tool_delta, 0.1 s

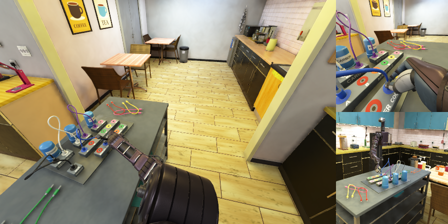R -376 617 537, -70 71 6, 7 -1 100, 0, tips 14 32 105, 14 47 106, 5 38 53, -9 34 48, -18 34 43. Base. Head -78 37. Camera 685, 0 60 80, 100 0 0

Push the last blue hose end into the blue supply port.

R492499508501498501501t502522490i505474487m500500500r500501499l500500500 B500500500
